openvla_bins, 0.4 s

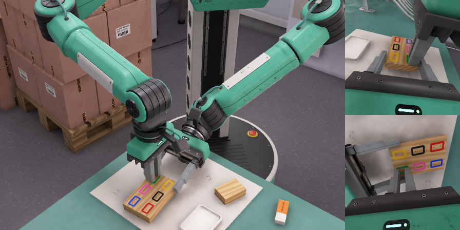R -45 134 1000, 2 78 62, -57 52 -64, 12. L -22 147 1001, -54 73 -43, -83 -34 45, 72. Camera 751, 0 -80 -60

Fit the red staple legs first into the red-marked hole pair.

132 127 135 128 128 128 13 128 128 128 128 128 128 143
